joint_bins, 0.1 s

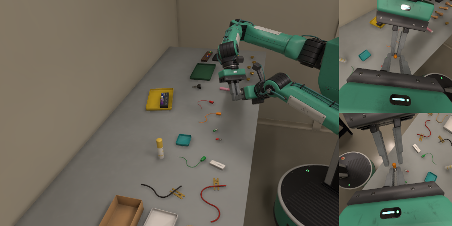R joints 119 77 -110 119 116 -59 134, 518 -293 189, 26 56 -79, 96 -18 20, 8. L joints 87 5 -79 91 94 -48 158, 520 -262 205, -2 -79 -61, -96 17 -20, 24. Torso joints 539. Camera 1309 458 832, -43 -71 -55, -83 55 -7

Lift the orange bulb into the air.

128 128 128 128 128 128 128 0 128 127 128 127 128 128 127 56 128
